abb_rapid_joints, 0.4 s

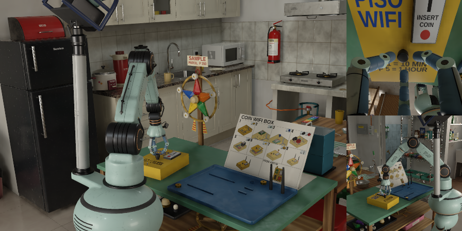R joints -35 40 98 -5 37 150, 430 311 109, 3 1 -100, -36 -93 -2, 37, tips 0 -26 146, 23 13 147, -23 13 146. Torso joints 313. Base. Camera -834 -1096 804, 68 69 -26, 70 -71 -5
MoveAbsJ [-35.4,39.5,97.8,-5.2,37.0,150.3], vmax, fine, tool0;
g_MoveTo 36.6;
Set_thumb [0.0,-26.3,146.3];
Set_index [22.9,13.0,146.6];
Set_middle [-22.8,12.9,146.3];
Set_torso [312.6];
Set_base [0.0,0.0,0.0];

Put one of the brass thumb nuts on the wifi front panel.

MoveAbsJ [-30.6,30.1,109.3,-4.3,35.1,122.4], vmax, fine, tool0;
g_MoveTo 36.4;
Set_thumb [0.0,-27.3,146.4];
Set_index [22.7,12.8,146.5];
Set_middle [-22.7,12.8,146.3];
Set_base [-0.1,0.1,0.0];
